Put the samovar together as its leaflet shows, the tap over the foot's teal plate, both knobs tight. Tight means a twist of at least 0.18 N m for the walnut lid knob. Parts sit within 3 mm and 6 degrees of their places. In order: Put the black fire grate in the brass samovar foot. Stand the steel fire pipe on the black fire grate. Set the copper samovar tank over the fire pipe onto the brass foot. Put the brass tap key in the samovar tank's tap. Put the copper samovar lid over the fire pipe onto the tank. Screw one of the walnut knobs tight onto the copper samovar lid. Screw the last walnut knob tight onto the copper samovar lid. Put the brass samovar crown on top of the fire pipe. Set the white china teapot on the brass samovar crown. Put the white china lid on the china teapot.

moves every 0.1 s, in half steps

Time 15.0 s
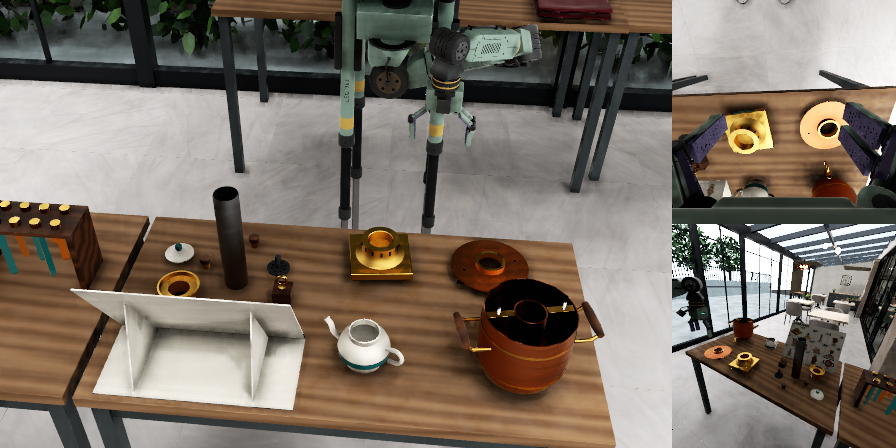C539 R565743624500600500599500485120e621713688

hold
R500494500
R500480500e500482500
R500464500e500464500
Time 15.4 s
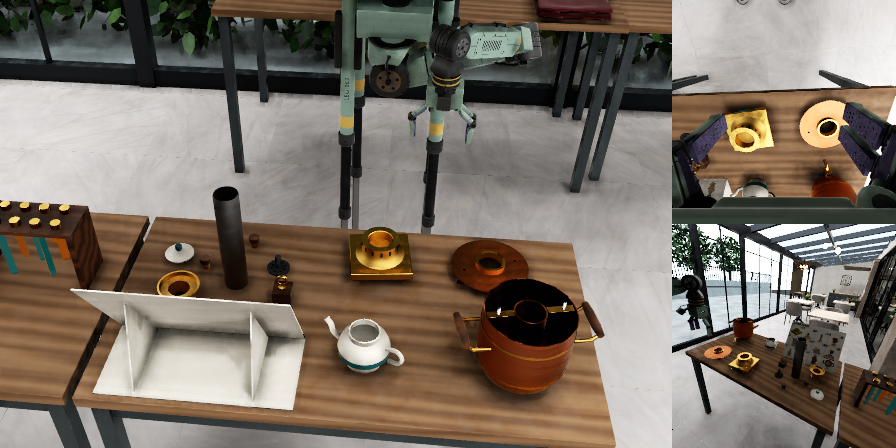C539 R565741624500600500599500485120e621711688

R500458500e500456500
R500464500e501460502
R500478500e501474502
Re500492500
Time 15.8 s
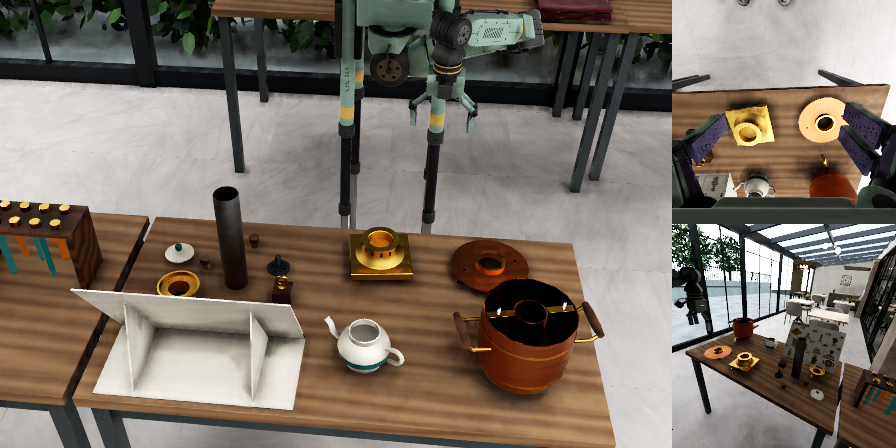C539 R565734624500600500599500485120e621703688

hold
hold
hold
hold
B501498502
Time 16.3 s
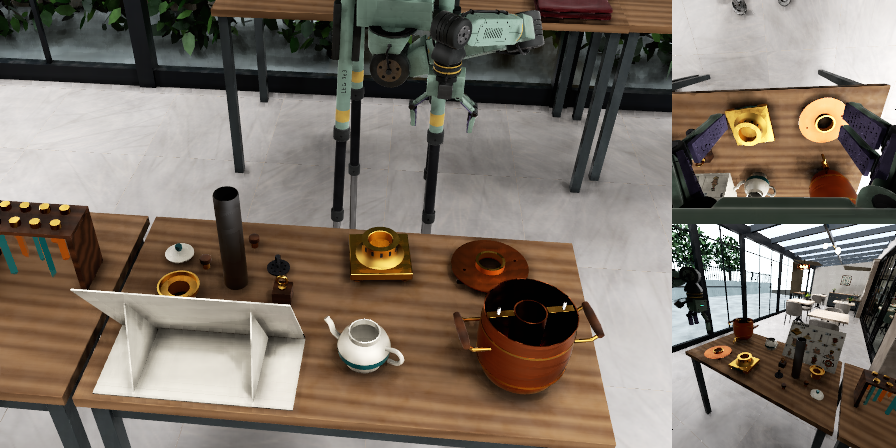C539 R565734624500600500599500485120e621703688

B506494509
B512487519
B519480530
B524474538
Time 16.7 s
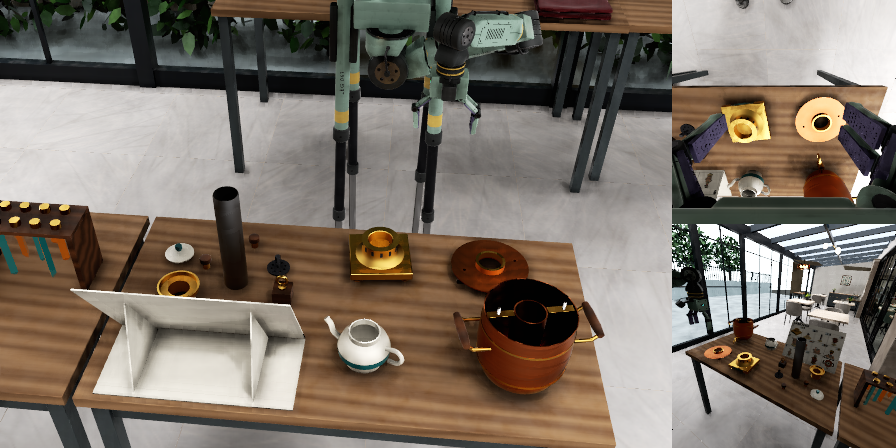C539 R566734622500600500599500489120e620703688

B529469546
B532465551
B535463555
B536462557
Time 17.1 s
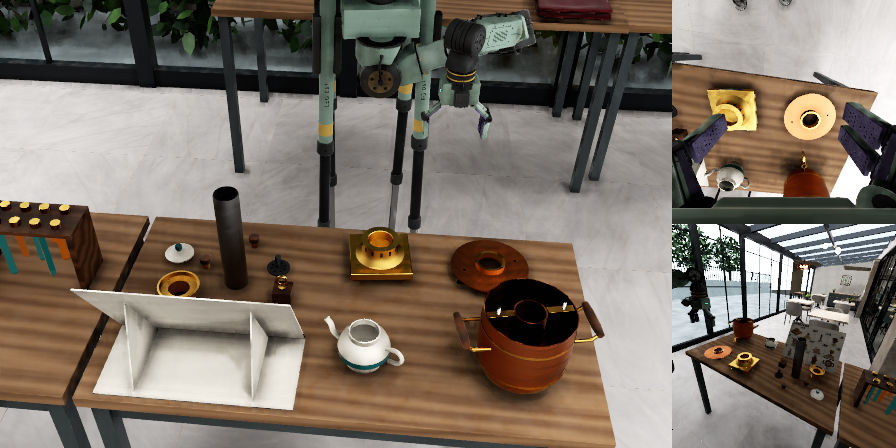C539 R572734614500600500600500506120e615703688

B537462558
B536463556
B534464553
B530468548
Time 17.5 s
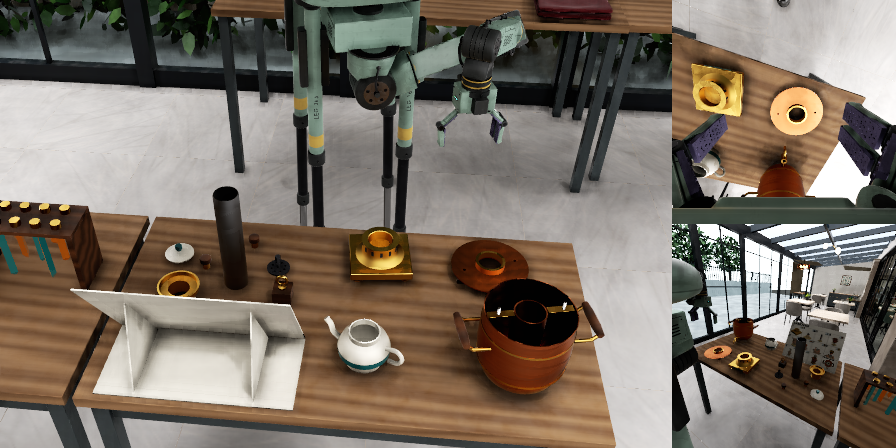C539 R579734608500600500598500520120e609703687

B525473540
B520479532
B513485522
B506493512
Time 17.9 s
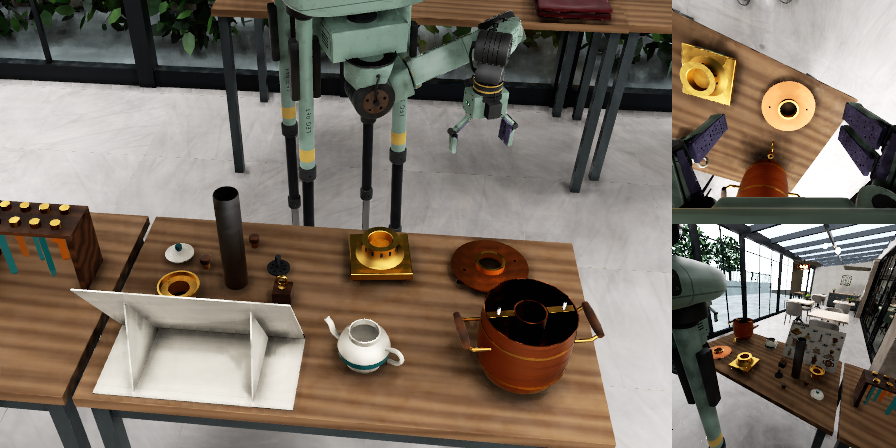C539 R584734603500600500595500532120e606703685

hold
hold
hold
hold
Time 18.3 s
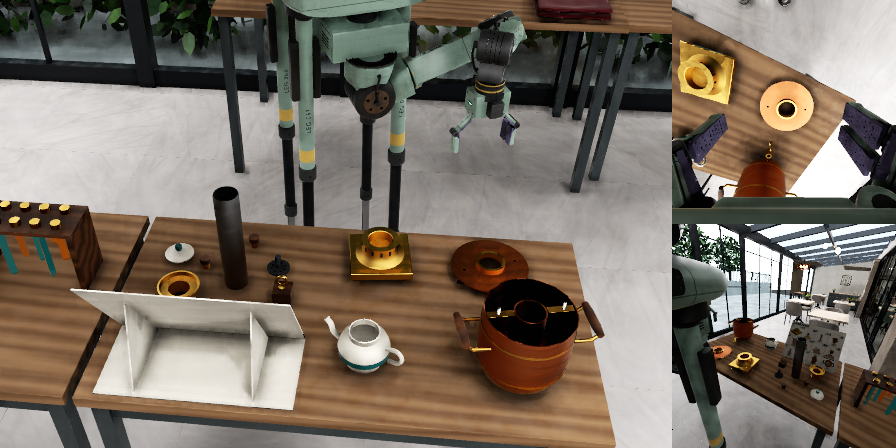C539 R585734603500600500595500532120e606703686

hold
hold
R489504498500500500460
R474510495500502500460
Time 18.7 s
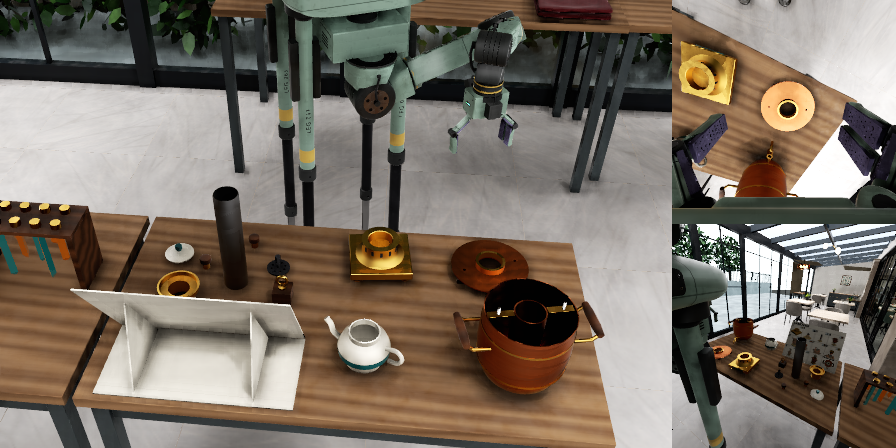C539 R584734603500600500595500532120e606703685

R453520490500502500460
R433528487500502500500
R417534484500504500500e501488467
R406538480500504500460e498480457
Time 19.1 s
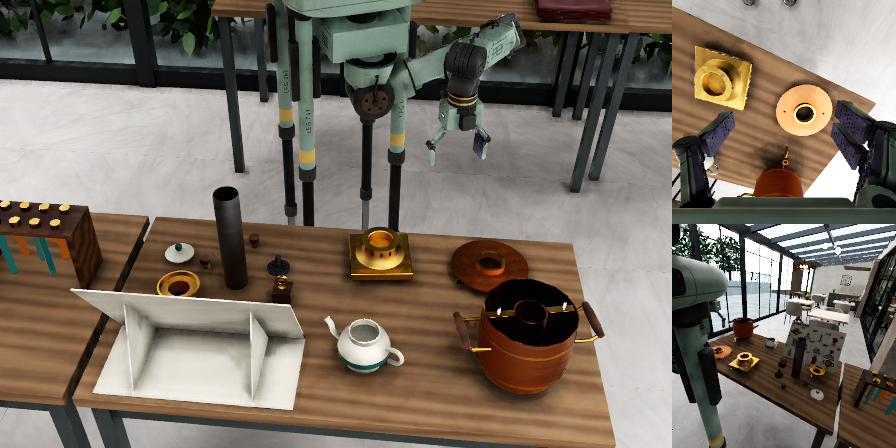C539 R569741600501600500595499530103e607702680

R401540481498504501460e498484447
R399542480500504503460
R399542480500504503460e505510415
R399542480500504503460e499512404
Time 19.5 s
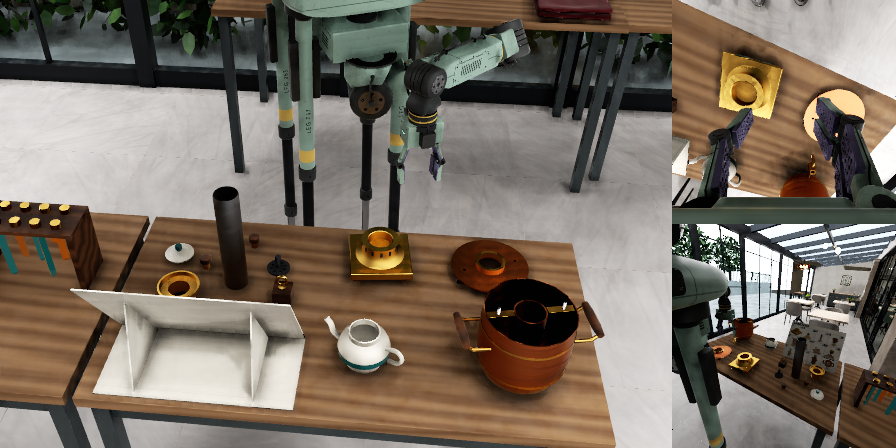C539 R547750596500600500596500527067e606700665

R399542480500504503465e496518396
R400540482498504501500e487518391
R399540480498506501500e476512389
R401542481e469524384
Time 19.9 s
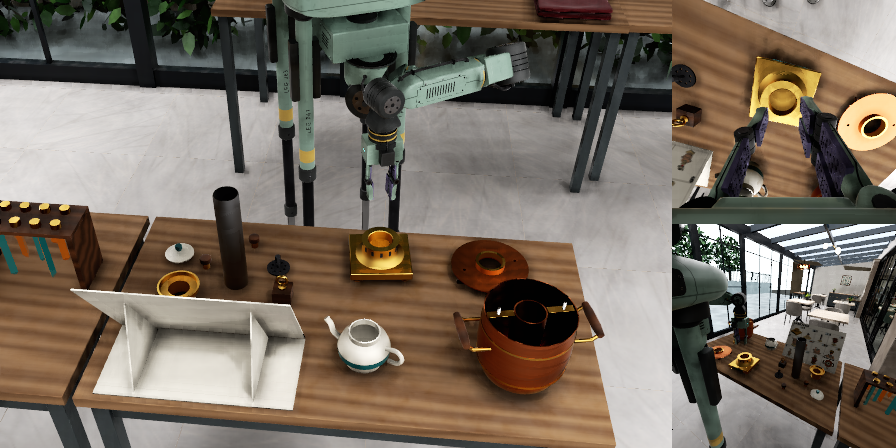C539 R525759592501600500597499524036e603702642

R401542481500504500500e460522385
R400542479e446506393
R399540477498504501500e440516395
R401538481498506501500e435534394
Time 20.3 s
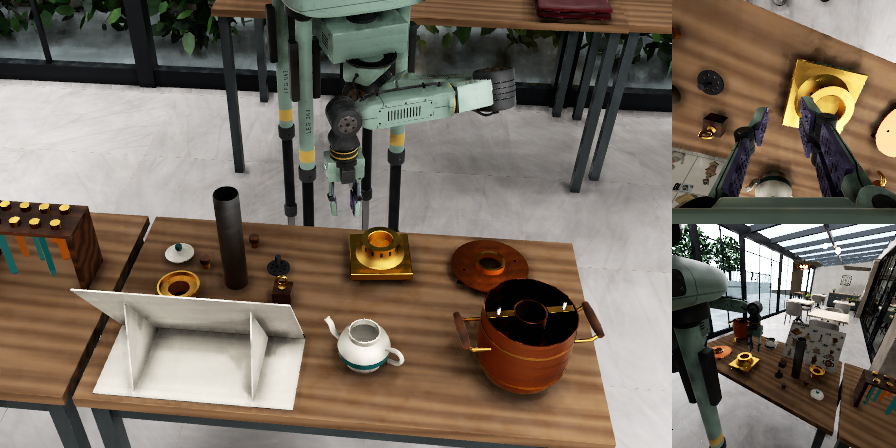C539 R504768588501600500598499521036e592705618

R399542480e428528402
R400542479500504503500e420512418
R397540478500504503500
R403538479498504501500
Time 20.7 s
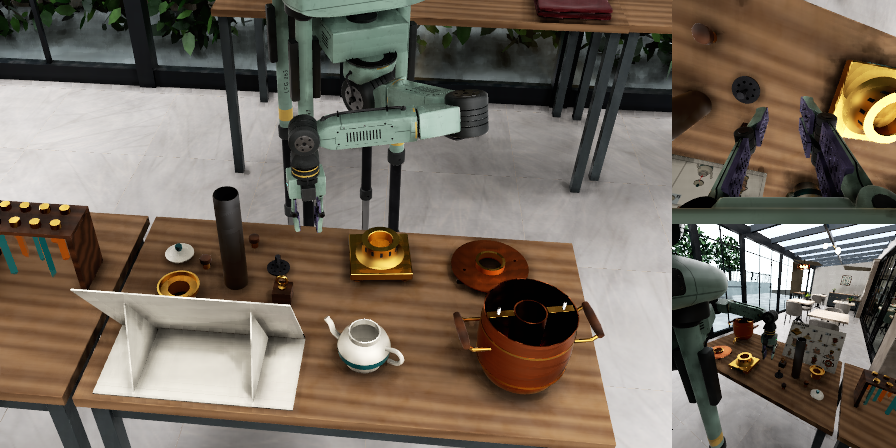C539 R482776584501600501598499518036e574709599

R411536481498504501500
R425530483
R445522489498502501500e450508472
R464514492e469500485
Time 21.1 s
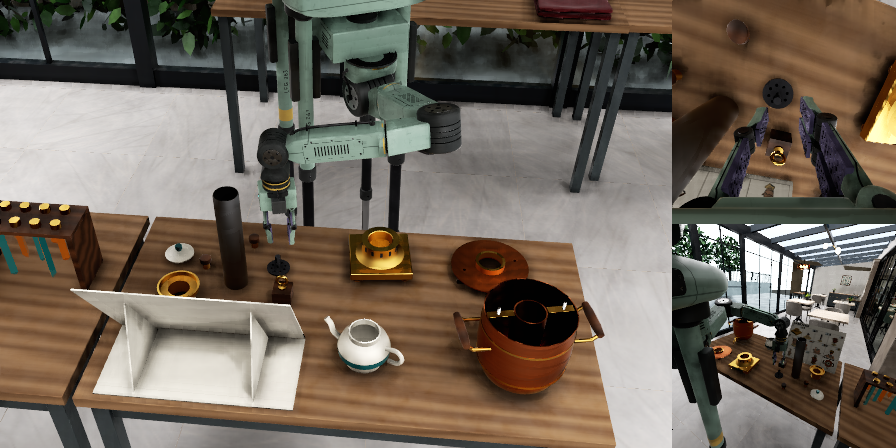C539 R469782582501600501599499516036e558713589

R485506493
R495502496
hold
hold
R500506500
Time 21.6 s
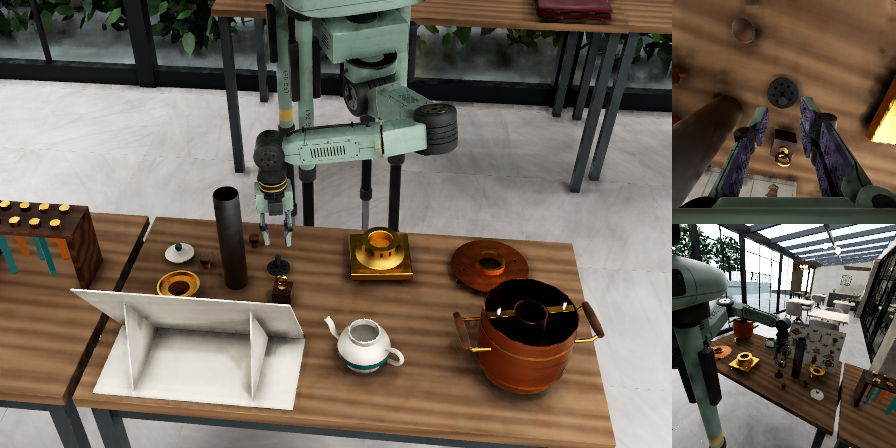C539 R467783581501600500599499516036e556713588

R500514500
R500528500
R499538498
R500544500
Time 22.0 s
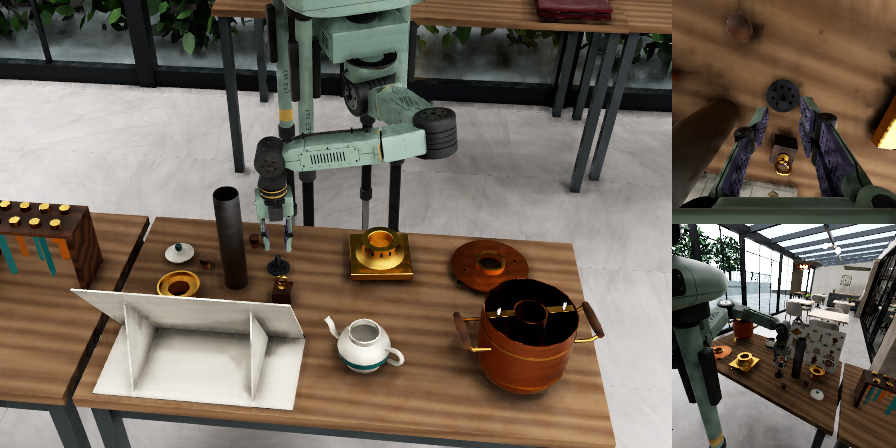C539 R467788581500600500599500516036e556716587

R500544500
R498538501
R500528500e500510497
R500518500e502504499
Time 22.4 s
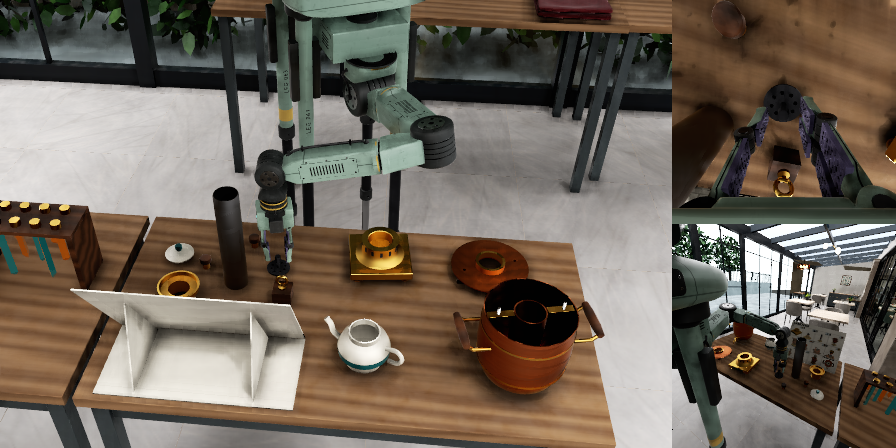C539 R466796581500600500599500516036e555720586

R500510500e502504499
Re500500500
hold
R500500500
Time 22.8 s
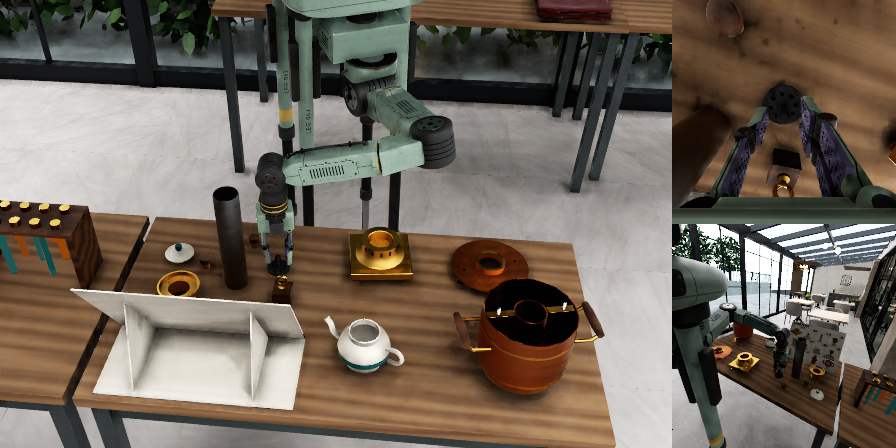C539 R466798581500600500599500516036e555720586

hold
R500500500500500500470
hold
hold
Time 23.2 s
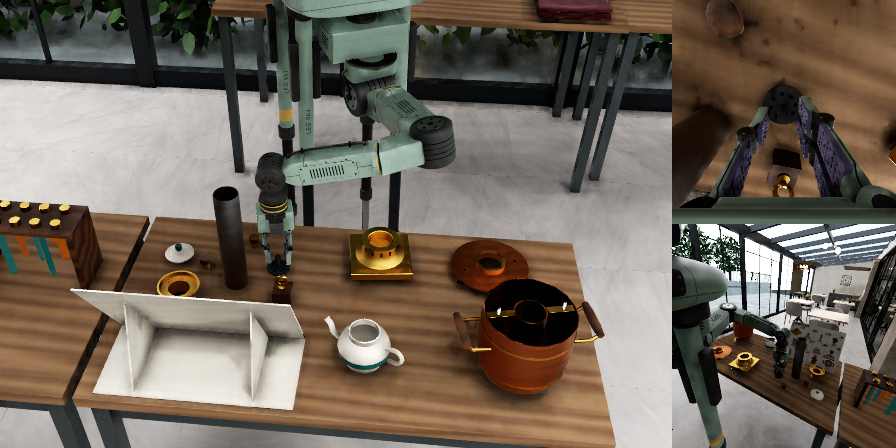C539 R466798581500600500599500516029e555720586

hold
hold
hold
hold
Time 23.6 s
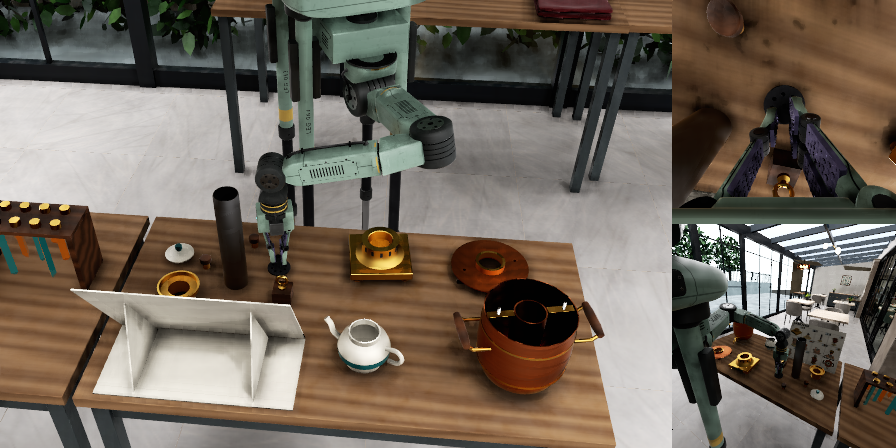C539 R466798581500600500599500516012e555720586

hold
hold
hold
hold
R500494500
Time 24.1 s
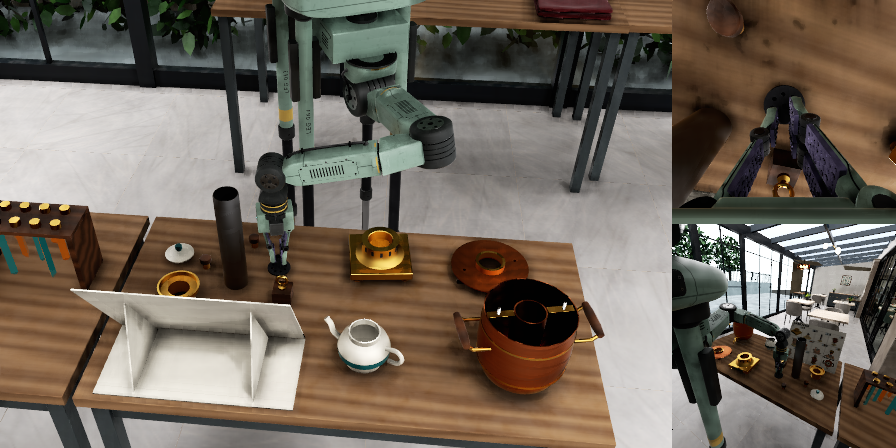C539 R466798581500600500599500516011e555720586

R500486500
R500476500
R500466500
R500460500
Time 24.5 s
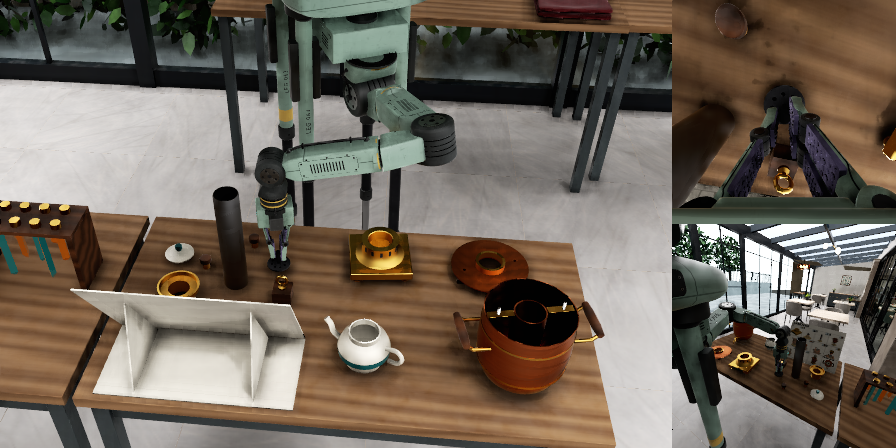C539 R466793581500600500599500516011e556718586

R500462500
R499472498
R500482500
hold
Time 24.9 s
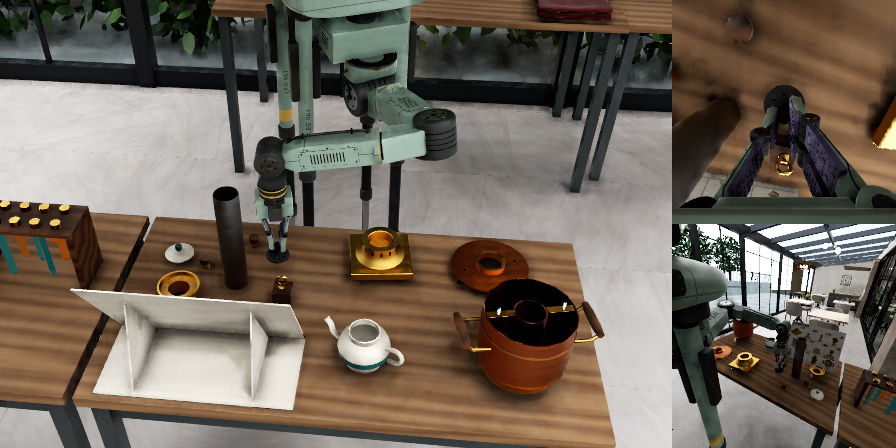C539 R466787581500600500599500516011e556715587

hold
hold
R510494500e512490506
R523486501e524488512
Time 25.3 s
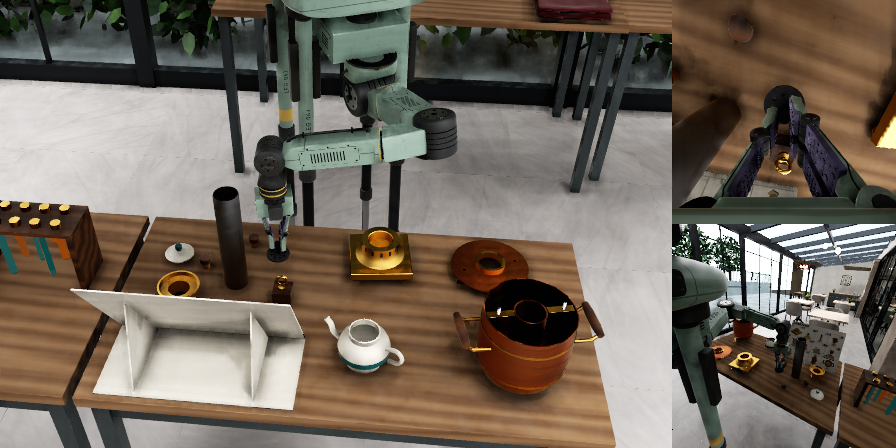C539 R467787581500600500599500516011e557715588

R542476504e544488522
R559470506e556484533
R574462506e569484544
R584456506e579484554
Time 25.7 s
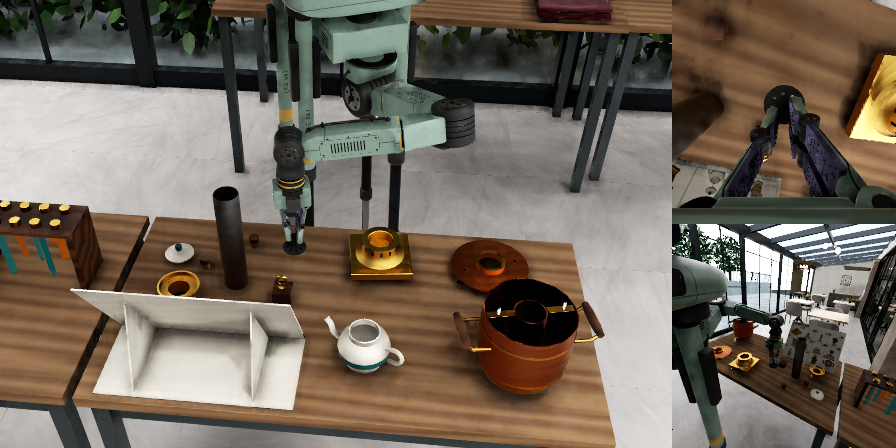C539 R479780582500600500599500516011e568712594

R588452508e579484561
R589452507e576486566
R589460507e570492568
R590468508e569502571
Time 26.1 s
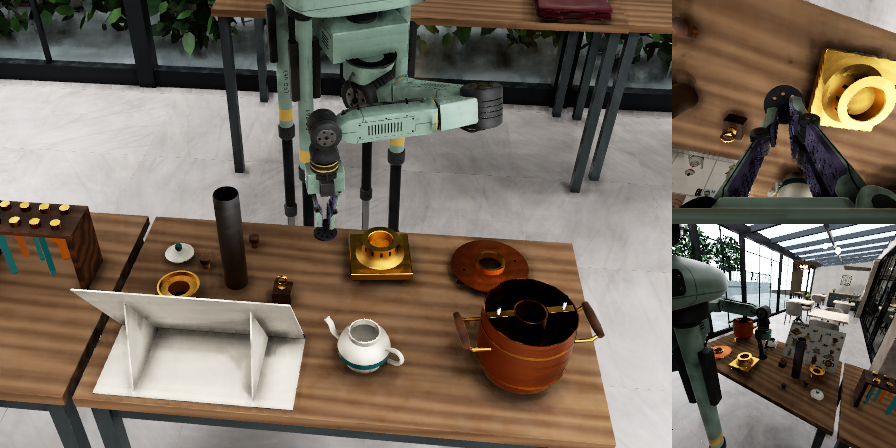C539 R496771583500600499599500516011e585709608

R593482509e567510575
R595494507e564516577
R589508507e557522575
R584518506e549526571
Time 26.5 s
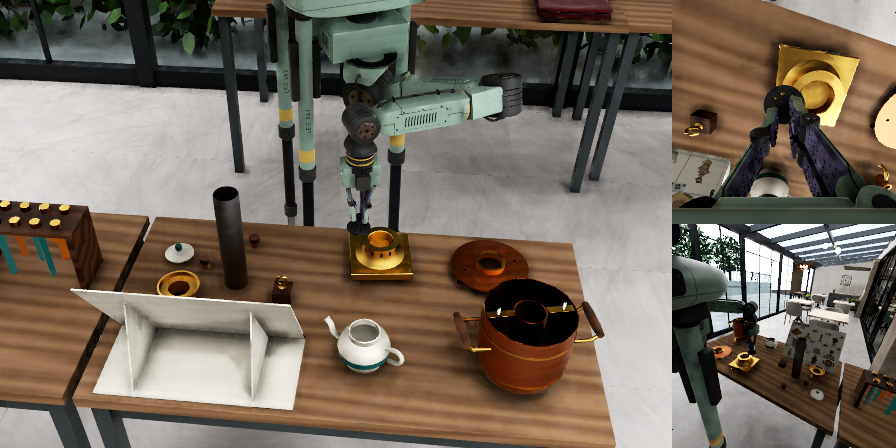C539 R515768584500600500599500516011e599713625

R568524505e536524556
R548522505e525518541
R527520503
R511514502500500500500
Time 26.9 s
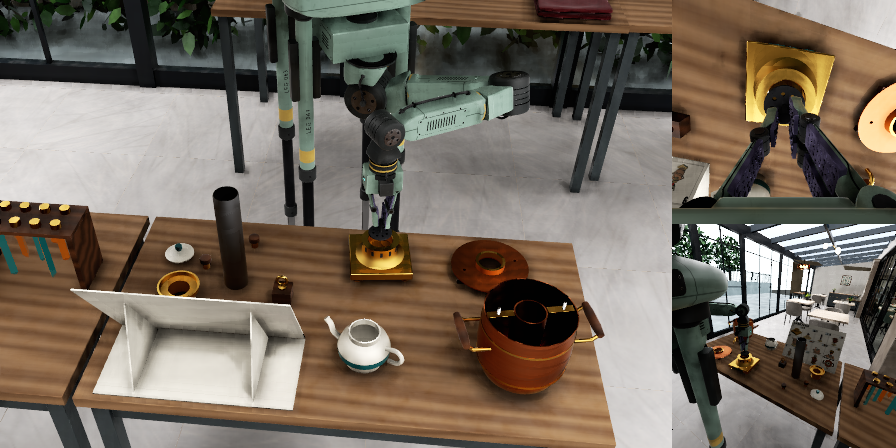C539 R529773585500600500599500516011e605717634

hold
R502502499
hold
hold
R498502501
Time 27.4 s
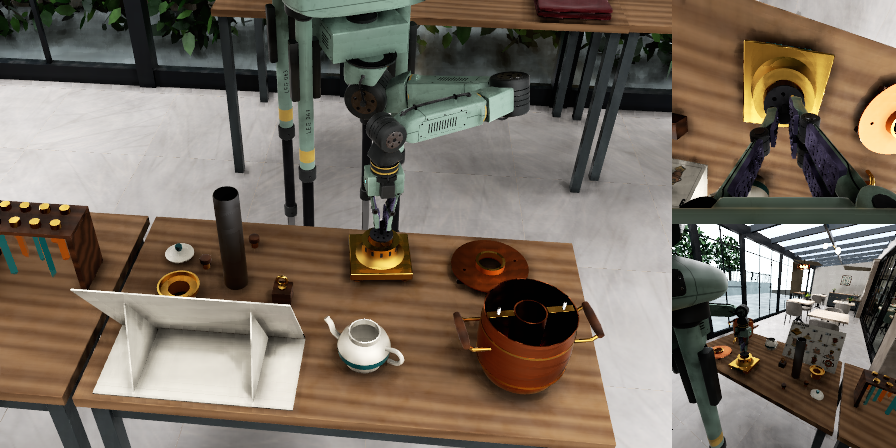C539 R529774585500600500599500516011e605718634

R498504501
R498508501
R498512501
R500516500
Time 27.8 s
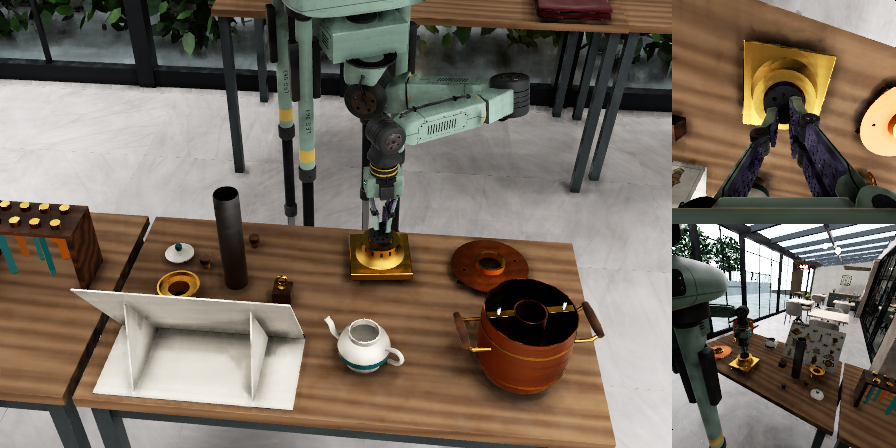C539 R529776586500600500599500516011e605719634

R500518500
R500520500
R500522500
R500522500
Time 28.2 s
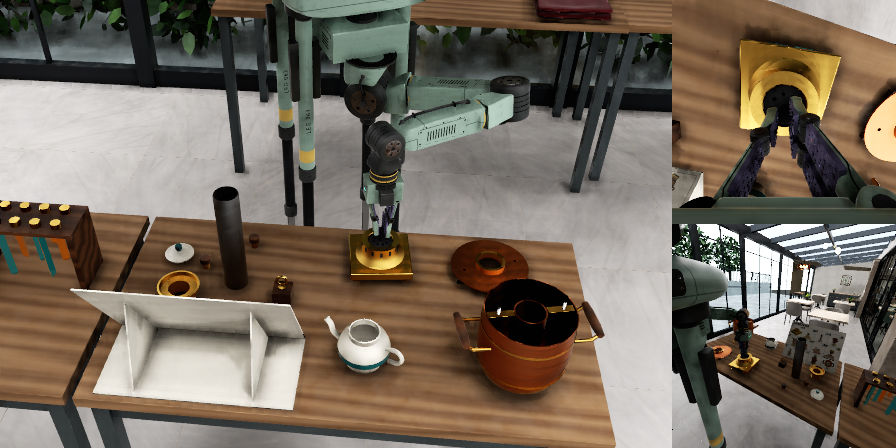C539 R529780586500600500599500516011e606721634

R500518500
R500512500
R500506500
hold
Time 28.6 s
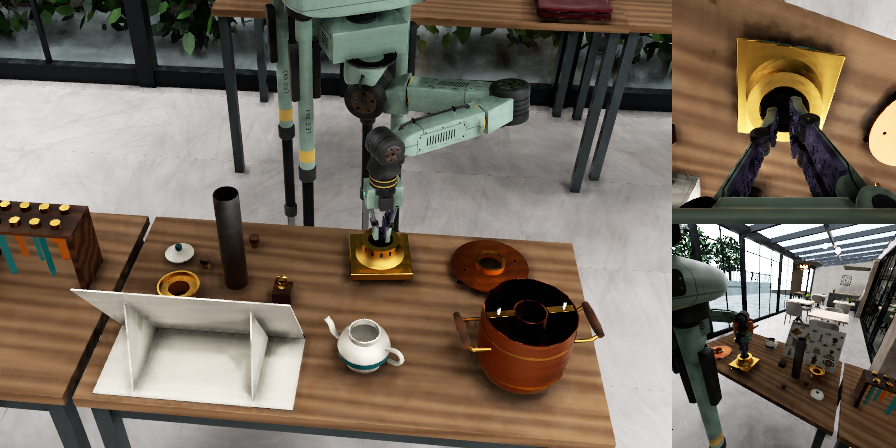C539 R529784585500600500599500516011e606723634

hold
R500500500
hold
R500500500500500500540
R500500500500500500540
R500500500500500500540
R500500500500500500540
R500498500500500500540
R500498500500500500540
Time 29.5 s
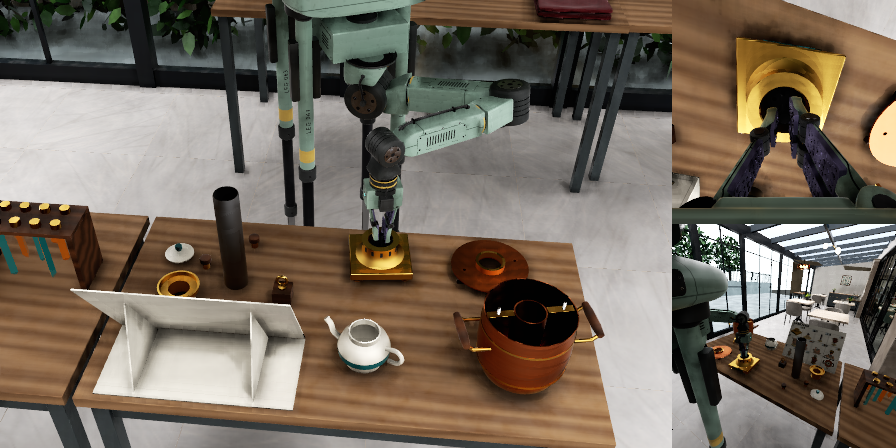C539 R529784585500600500599500516013e606723633

R500500500500500500540
R500500500500500500540
R500500500500500500540
R500500500500500500540
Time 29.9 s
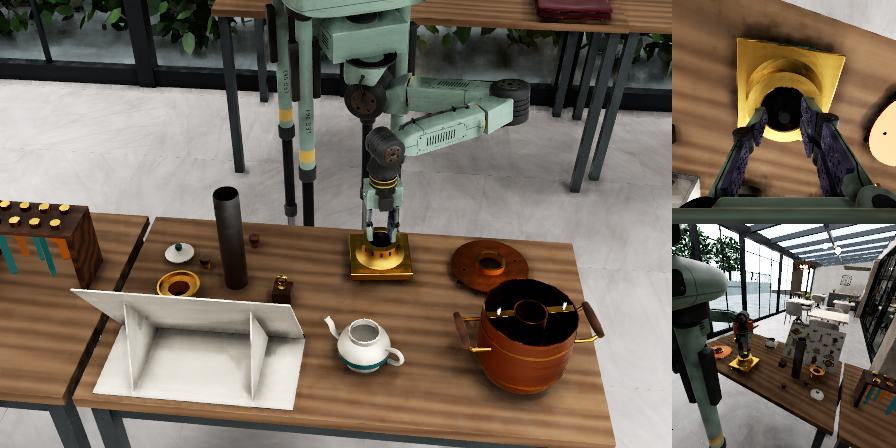C539 R529784585500600500599500516043e606723633

R500500500500500500540
R500500500500500500532
hold
hold
